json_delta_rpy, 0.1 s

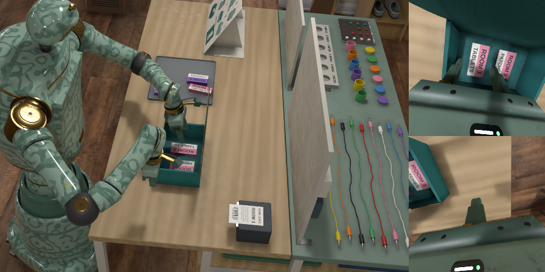R 449 -223 150, 1 0 -100, -1 -100 0, 0. L 524 69 92, 28 -1 -96, -3 -100 0, 60. Base. Camera 611 -1272 1476, 0 70 -72, 100 7 6

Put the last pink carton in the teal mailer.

{"left": {"position": {"x": -0.5, "y": 19.7, "z": 9.1}, "rotation": {"roll": 0.1, "pitch": 1.2, "yaw": -1.3}, "grip": 0.64}}
